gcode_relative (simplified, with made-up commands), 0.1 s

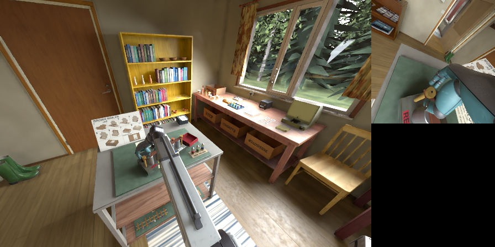R 687 -52 163, 0 0 -100, 62 79 0, 36, tips 15 22 121, 24 73 123, 7 73 122, -8 29 71, -17 30 62. Base. Camera 24 114 797, 67 -54 -51, -63 -78 0

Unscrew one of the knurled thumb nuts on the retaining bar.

G91 G1 X0.4 Y0.4 Z0.1 A0.0 B0.0 C0.0 S37.5
M100 (ring) -0.1 1.1 1.9
